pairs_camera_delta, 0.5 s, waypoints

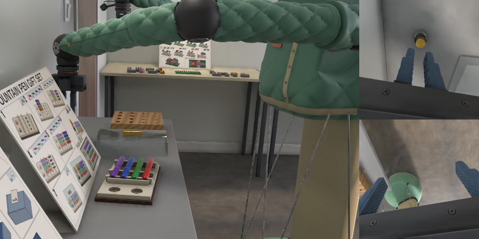R -255 -355 1787, -5 97 25, -8 -25 96, 110. L -366 -26 1336, -5 97 25, 100 6 -2, 17. Camera 422, 5 -97 -25

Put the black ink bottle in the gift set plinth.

R: position x=+1 y=+0 z=+0 | L: position x=+0 y=+7 z=+5 rotation rx=+0.0 ry=+0.0 rz=+0.1 grip=+20
